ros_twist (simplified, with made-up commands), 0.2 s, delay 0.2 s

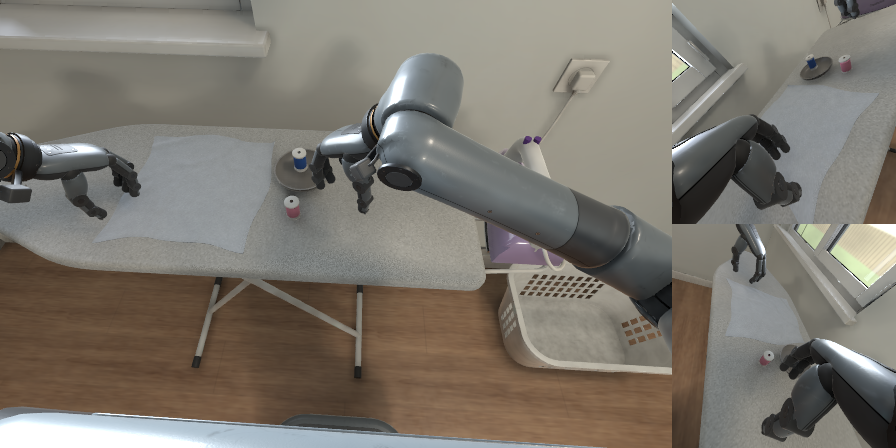R 475 14 1002, -9 -4 -100, 66 75 -9, 68, tips 17 4 124, 27 89 125, 6 87 125, -13 40 67. L 470 409 956, -5 -1 -100, -89 46 4, 45, tips 17 -17 124, 26 -78 125, 6 -78 125, -15 -79 121. Camera 121 4 1432, 56 3 -83, 6 -100 0

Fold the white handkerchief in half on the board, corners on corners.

right_twist: {linear: {x: -0.046, y: 0.216, z: -0.061}, angular: {x: -0.03, y: -0.02, z: -0.34}}
right_gripper: {position: 0.056}
right_thumb: {thumb_x: 0.000, thumb_y: 0.011, thumb_z: 0.000}
right_index: {index_x: -0.001, index_y: -0.016, index_z: 0.000}
right_middle: {middle_x: 0.000, middle_y: -0.012, middle_z: 0.000}
right_ring: {ring_x: 0.000, ring_y: 0.000, ring_z: 0.000}
left_twist: {linear: {x: -0.042, y: 0.061, z: -0.015}, angular: {x: 0.02, y: -0.02, z: -0.10}}
left_gripper: {position: 0.044}
left_thumb: {thumb_x: 0.000, thumb_y: 0.000, thumb_z: 0.000}
left_index: {index_x: 0.000, index_y: 0.000, index_z: 0.000}
left_middle: {middle_x: 0.000, middle_y: 0.005, middle_z: 0.000}
left_ring: {ring_x: 0.000, ring_y: 0.000, ring_z: 0.000}
